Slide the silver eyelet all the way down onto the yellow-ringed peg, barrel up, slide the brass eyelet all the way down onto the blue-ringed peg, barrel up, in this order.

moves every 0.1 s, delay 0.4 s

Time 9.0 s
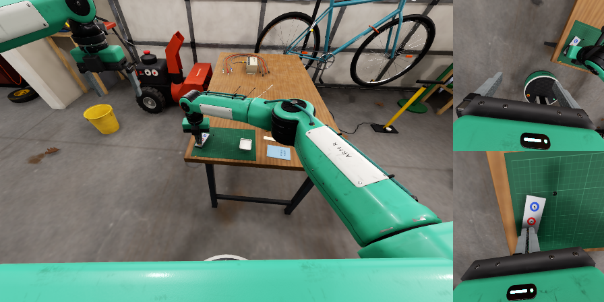C549 R465640383500600500600500501003e541568331 L413569366501600500600499501110e361527290

hold
R501493499
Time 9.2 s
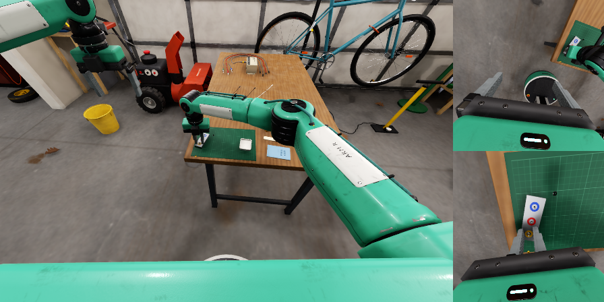C549 R465640383500600500600500501019e541568331 L413569366501600500600499501110e361527290

R501487497
R499483486
R496484473
R495490464e510492503
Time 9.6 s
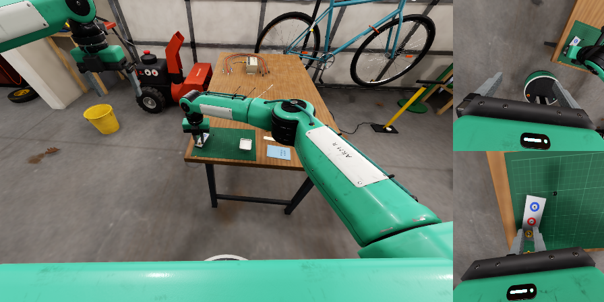C549 R465640383500600500600500501019e541568331 L413569366501600500600499501110e361527290

R495499463e510496501
R496507473
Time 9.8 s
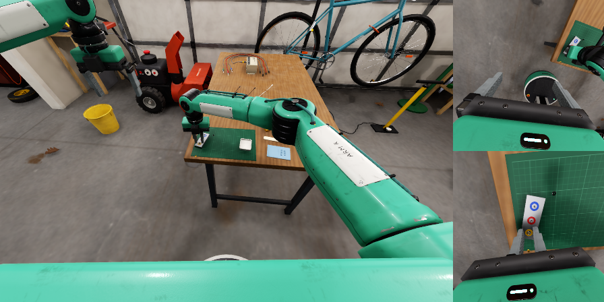C549 R465638383500600500600500501019e542567331 L413569366501600500600499501110e361527290

R498510486
R500510495
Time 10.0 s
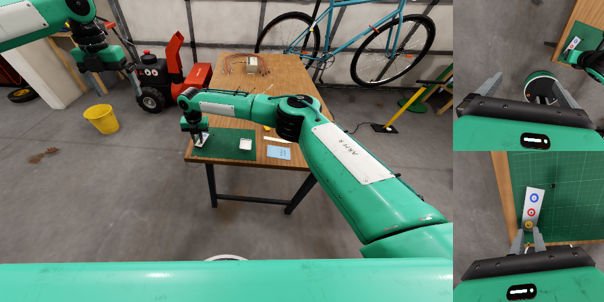C549 R464635378500600500600500501019e544565332 L413569366501600500600499501110e361527290

R500506498
R501502499
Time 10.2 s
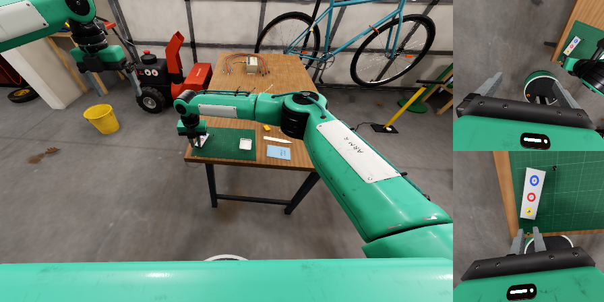C549 R463635370500600500600500501019e547564332 L413570366501600500600499501110e361527290

R501500499
hold
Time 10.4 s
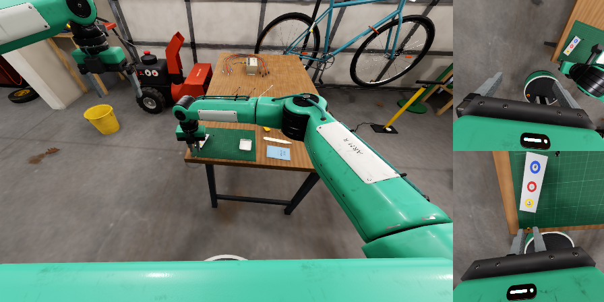C549 R462638367500600500600500501019e547565332 L413570366501600500600499501110e361528290

hold
R501499499
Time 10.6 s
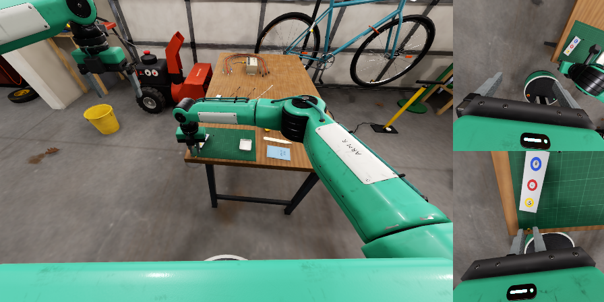C549 R462639367500600500600500501019e547566332 L413570366501600500600499501110e361528290

hold
hold
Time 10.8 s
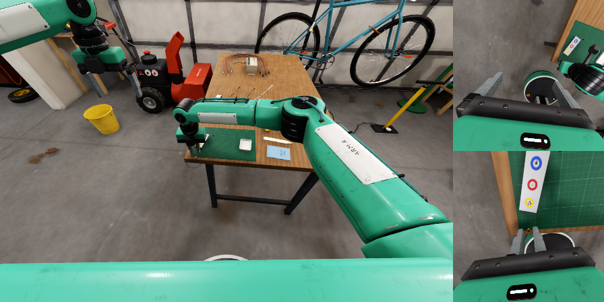C549 R462640367500600500600500501019e547566332 L413570366501600500600499501110e361528290

R501503499
R501507499
R501509499
R501508499
R501506498
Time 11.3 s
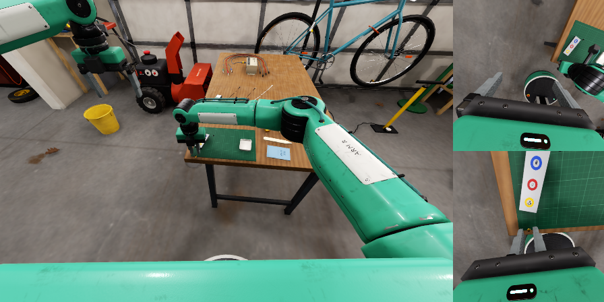C549 R462640367500600500600500501019e547567332 L413570366501600500600499501110e361528290

R501504499
R501502499
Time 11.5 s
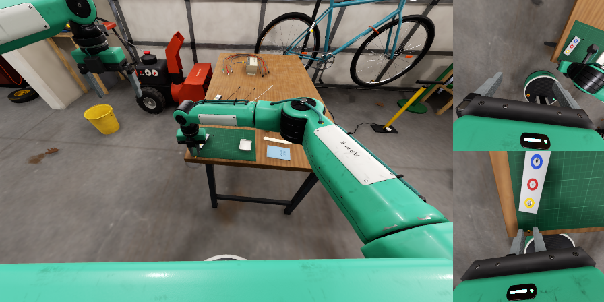C549 R462642367500600500600500501019e547568332 L413570366501600500600499501110e361528290

hold
hold
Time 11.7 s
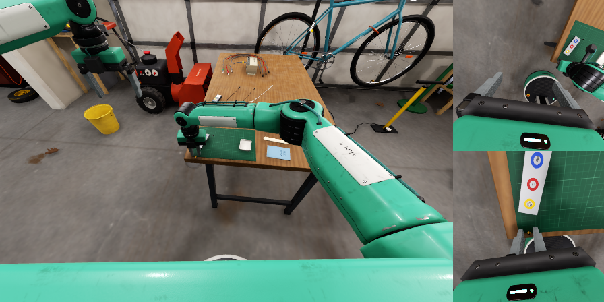C549 R462644367500600500600500501019e547569332 L413570366501600500600499501110e361528290

R501499499500500500480
hold
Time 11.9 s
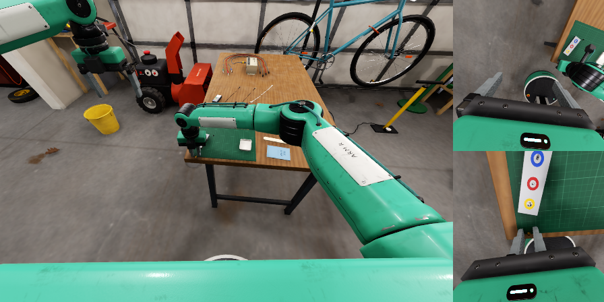C549 R462644367500600500600500501019e547569332 L413570366501600500600499501110e361528290

hold
hold
hold
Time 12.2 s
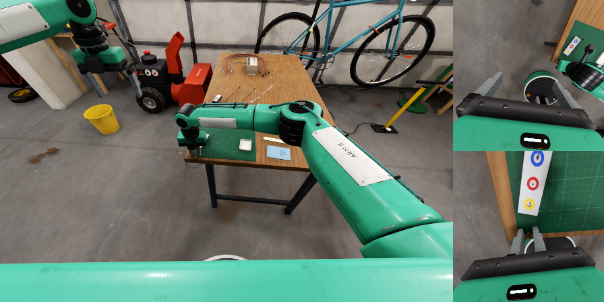C549 R462645367500600500600500501019e547570332 L413570366501600500600499501110e361528290

hold
hold
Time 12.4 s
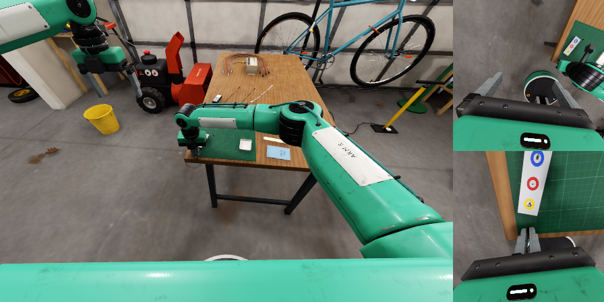C549 R462645367500600500600500501005e547570332 L413570366501600500600499501110e361528290

hold
R501493499
R501486500
R502476504e500487501
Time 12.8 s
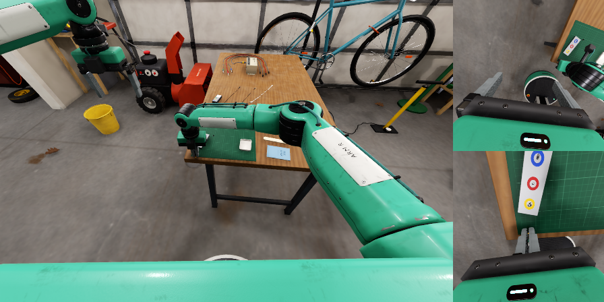C549 R462645367500600500600500501003e547570332 L413570366501600500600499501110e361528290

R504473510e499486501
R507479523e494490500
R510491535
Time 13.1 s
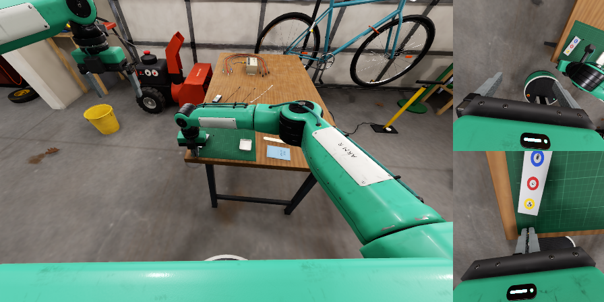C549 R462644367500600500600500501003e547569332 L413570366501600500600499501110e361528290

R512498542
R512500542
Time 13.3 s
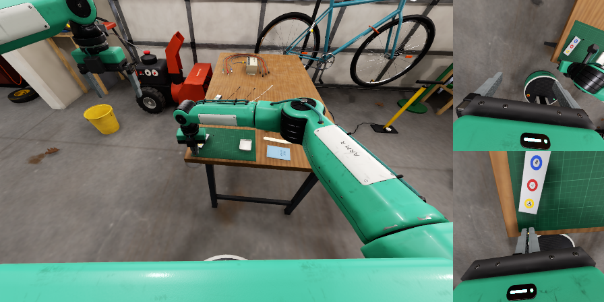C549 R462640368500600500600500501003e547567332 L413570366501600500600499501110e361528290

R512499540
R511500535
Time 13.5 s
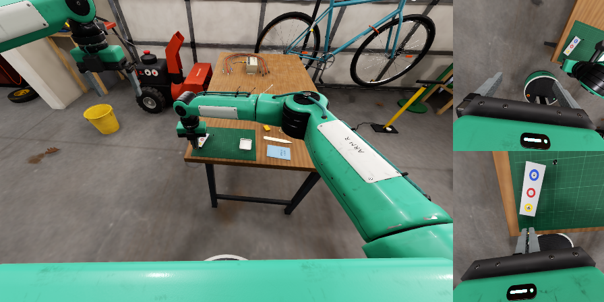C549 R464634372500600500600500501003e547563333 L413569366501600500600499501110e361527290

R508502525
R505505515
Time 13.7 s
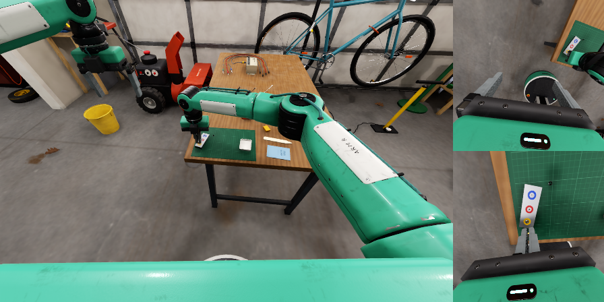C549 R466634381500600499600500501003e544565332 L413570366501600500600499501110e361527290

R503505506
R502504501
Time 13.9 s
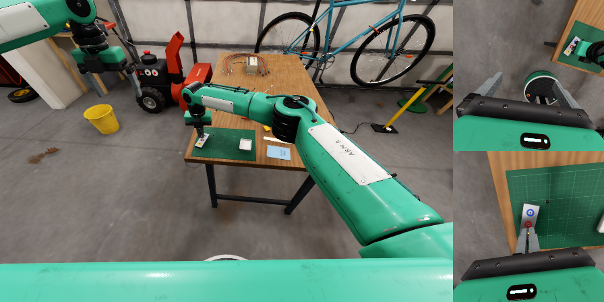C549 R468634389500600499600500501003e540566331 L413570366501600500600499501110e361527290

R501502499
R501501498
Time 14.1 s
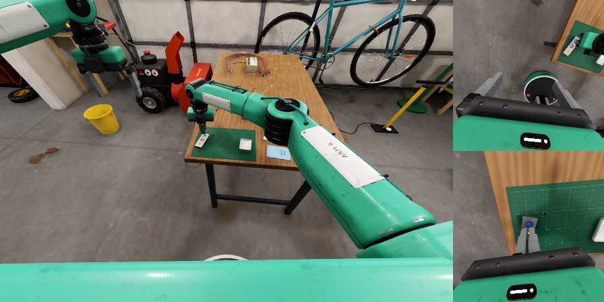C549 R470635396500600499600500501003e535567330 L413570366501600500600499501110e361527290

hold
hold
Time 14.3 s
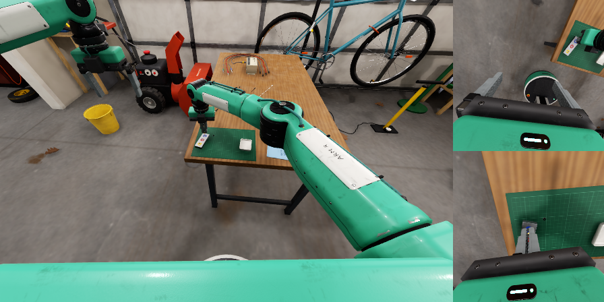C549 R470636397500600499600500501003e533568329 L413570366501600500600499501110e361527290

hold
hold
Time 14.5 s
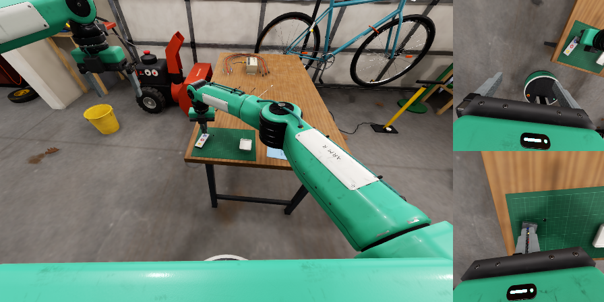C549 R470637398500600500600500501003e532569329 L413570366501600500600499501110e361527290

hold
hold
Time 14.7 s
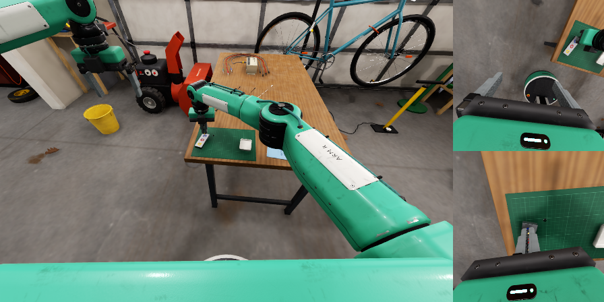C549 R470637398500600500600500501003e532569329 L413570366501600500600499501110e361527290

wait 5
R502499497
R501501497
R501502498
hold
R501500499
hold
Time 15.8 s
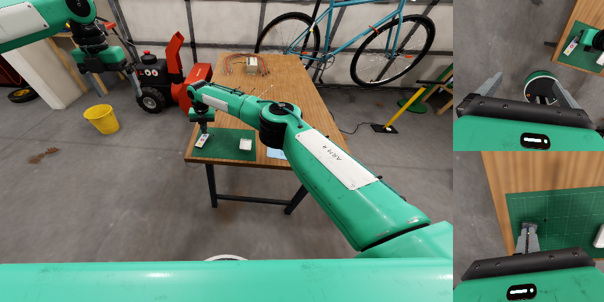C549 R470637397500600500600500501003e533569329 L413570366501600500600499501110e361527290

hold
R502499498
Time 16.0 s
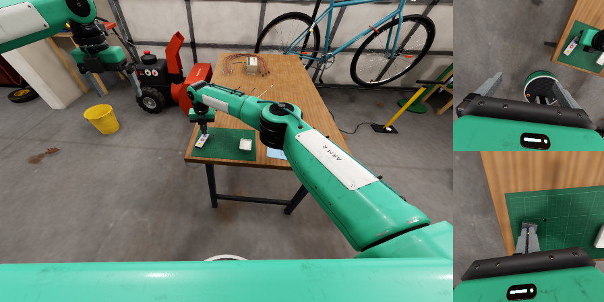C549 R470638397500600500600500501003e533569329 L413570366501600500600499501110e361527290

R502500498
R502501498
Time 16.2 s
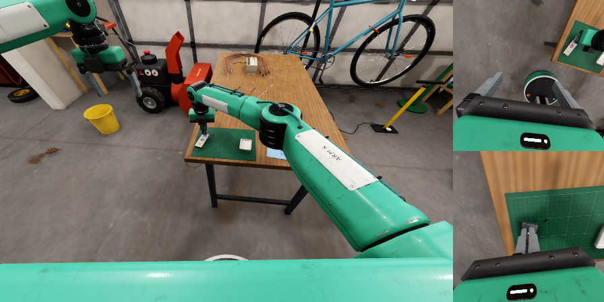C549 R470638397500600500600500501003e532569329 L413570366501600500600499501110e361527290

R501502498
R501504498
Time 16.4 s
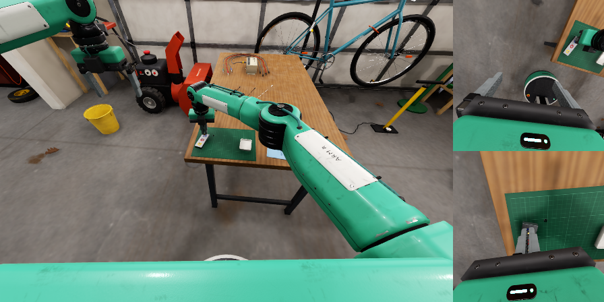C549 R470638397500600500600500501003e532570329 L413570366501600500600499501110e361527290

R501506498
R501499499
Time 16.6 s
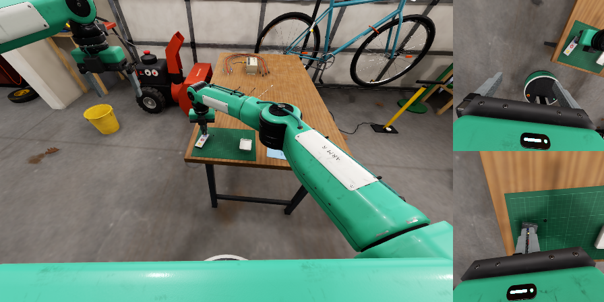C549 R470638397500600500600500501003e533570329 L413570366501600500600499501110e361527290

hold
hold
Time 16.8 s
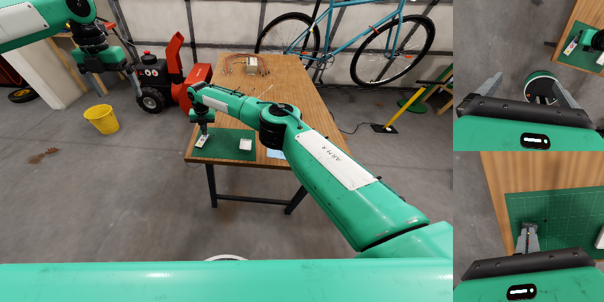C549 R470638398500600500600500501003e532570329 L413570366501600500600499501110e361528290

hold
R502498497
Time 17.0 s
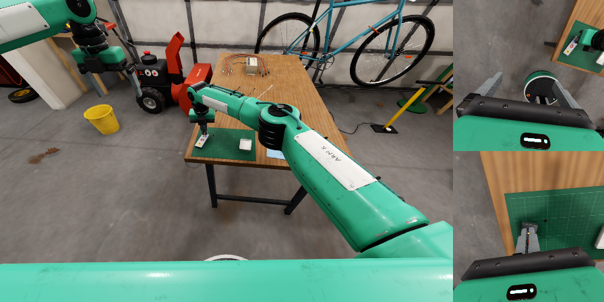C549 R470638398500600500600500501003e532570329 L413570366501600500600499501110e361528291

hold
hold
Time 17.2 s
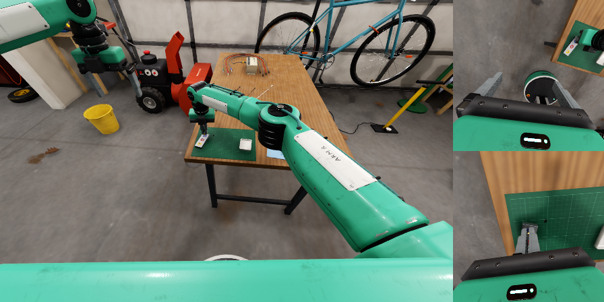C549 R470638398500600499600500501003e532570328 L413570366501600500600499501110e361527290

R501498498
R501496498
